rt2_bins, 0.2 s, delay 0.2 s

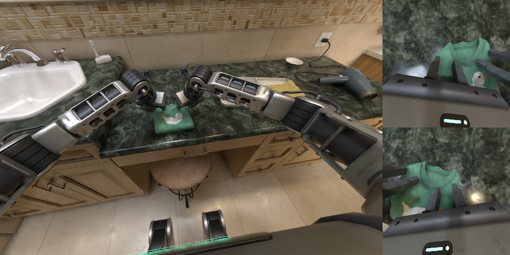R 575 -34 39, 44 28 -85, 54 -84 0, 29. L 575 69 39, 47 -15 -87, -30 -95 0, 30. Base. Head -8 50. Camera 116 -11 430, 64 -9 -77, -14 -99 0

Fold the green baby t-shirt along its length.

0 128 128 127 128 128 128 187 128 128 126 128 128 128 185 128 128 128 128 128
